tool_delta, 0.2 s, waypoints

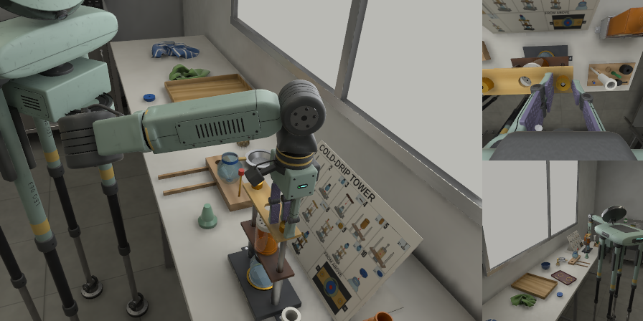R 103 512 530, 0 100 0, 32 0 -95, 33. Base. Camera 785, 2 57 82, 100 -4 0

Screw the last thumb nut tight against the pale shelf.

R500500500500500454501 B500500500
